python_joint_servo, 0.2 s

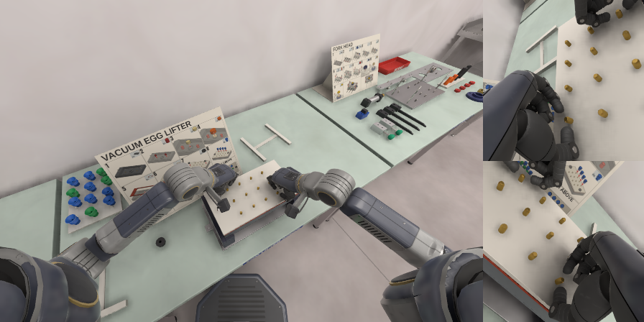R joints 74 51 -105 119 40 -57 10, 411 -127 107, 9 1 -100, 77 64 7, 9, tips 17 29 108, 18 63 108, 7 43 74, -10 40 66, -21 39 59. L joints 54 37 -92 115 27 -69 13, 424 52 109, 8 1 -100, -76 65 -6, 11, tips 17 -28 107, 18 -63 107, 6 -44 74, -10 -40 66, -22 -39 60. Torso joints 670. Base. Head 0 52. Camera 107 0 674, 61 0 -79, 0 -100 0
right.servo_j([1.289, 0.891, -1.840, 2.079, 0.692, -0.992, 0.169])
right.gripper.move(0.009)
right.move_thumb(0.017, 0.029, 0.108)
right.move_index(0.018, 0.063, 0.108)
right.move_middle(0.007, 0.043, 0.074)
right.move_ring(-0.010, 0.040, 0.066)
right.move_little(-0.021, 0.039, 0.059)
left.servo_j([0.935, 0.653, -1.610, 2.002, 0.480, -1.208, 0.220])
left.gripper.move(0.011)
left.move_thumb(0.017, -0.028, 0.107)
left.move_index(0.018, -0.063, 0.107)
left.move_middle(0.006, -0.044, 0.074)
left.move_ring(-0.010, -0.040, 0.066)
left.move_little(-0.022, -0.039, 0.060)
torso.move(0.670)
base.move(0.000, 0.000, 0.000)
head.move(0.000, 0.909)

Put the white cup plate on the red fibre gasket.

right.servo_j([1.320, 0.991, -1.775, 2.103, 0.864, -0.988, 0.085])
right.gripper.move(0.011)
right.move_thumb(0.017, 0.028, 0.108)
right.move_middle(0.007, 0.043, 0.073)
left.servo_j([0.879, 0.748, -1.486, 2.038, 0.597, -1.285, 0.230])
left.gripper.move(0.010)
left.move_thumb(0.017, -0.030, 0.106)
torso.move(0.671)
base.move(0.000, 0.000, -0.001)
head.move(-0.001, 0.907)
